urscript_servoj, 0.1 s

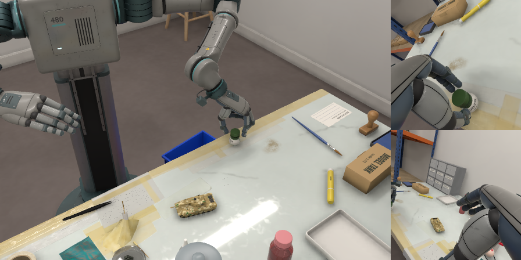R joints 142 57 34 112 12 -32 -47, 512 -73 999, -6 59 -81, 65 63 41, 93, tips 15 -10 122, 21 103 119, 4 105 123, -13 105 119, -28 101 98. L joints 85 87 80 125 -102 -106 142, 448 400 796, 1 -1 -100, -43 -90 0, 38, tips 15 -21 122, 23 -74 123, 6 -74 123, -8 -32 78, -18 -32 70. Torso joints 720. Camera 1303 -7 1565, -74 24 -63, 32 95 -1
servoj([2.4833, 0.9924, 0.5852, 1.9573, 0.2145, -0.5658, -0.8281]) # right
rq_move(0) # right
set_thumb([0.015, -0.010, 0.122]) # right
set_index([0.021, 0.103, 0.119]) # right
set_middle([0.004, 0.105, 0.123]) # right
set_ring([-0.013, 0.105, 0.119]) # right
set_little([-0.028, 0.101, 0.098]) # right
servoj([1.4864, 1.5223, 1.3889, 2.1793, -1.7717, -1.8452, 2.4721]) # left
rq_move(150) # left
set_thumb([0.015, -0.021, 0.122]) # left
set_index([0.023, -0.074, 0.123]) # left
set_middle([0.006, -0.074, 0.123]) # left
set_ring([-0.008, -0.032, 0.078]) # left
set_little([-0.018, -0.032, 0.070]) # left
set_torso([0.720])

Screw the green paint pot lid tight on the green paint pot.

servoj([1.4863, 1.5221, 1.3883, 2.1798, -1.7696, -1.8477, 2.4697]) # left
rq_move(169) # left
set_thumb([0.015, -0.027, 0.122]) # left
set_index([0.023, -0.066, 0.123]) # left
set_middle([0.006, -0.069, 0.123]) # left
set_ring([-0.008, -0.031, 0.078]) # left
set_little([-0.017, -0.032, 0.070]) # left
